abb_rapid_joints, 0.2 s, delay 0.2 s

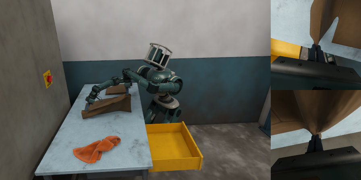R joints 78 26 -69 57 -127 69 -129, 718 -231 898, 55 -5 -84, 30 94 14, 3. L joints 104 8 -80 92 105 -101 57, 386 -40 1031, 0 0 -100, -49 -87 0, 5. Torso joints 324. Base. Camera 1163 1116 1686, -55 -73 -41, -80 60 -1
T_ROB_R: MoveAbsJ [77.6,25.8,-69.4,57.3,-126.6,68.8,-129.0], vmax, fine, tool0;
T_ROB_R: g_MoveTo 2.6;
T_ROB_L: MoveAbsJ [104.1,8.1,-80.3,92.1,104.7,-100.7,57.4], vmax, fine, tool0;
T_ROB_L: g_MoveTo 4.9;
Set_torso [324.1];
Set_base [0.0,0.0,0.0];

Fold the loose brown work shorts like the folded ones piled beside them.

T_ROB_R: MoveAbsJ [77.5,25.9,-69.4,57.5,-126.6,68.7,-129.0], vmax, fine, tool0;
T_ROB_R: g_MoveTo 0.0;
T_ROB_L: MoveAbsJ [104.1,7.9,-80.3,92.0,104.7,-100.7,57.4], vmax, fine, tool0;
T_ROB_L: g_MoveTo 0.0;
Set_base [-5.4,-7.6,-0.1];
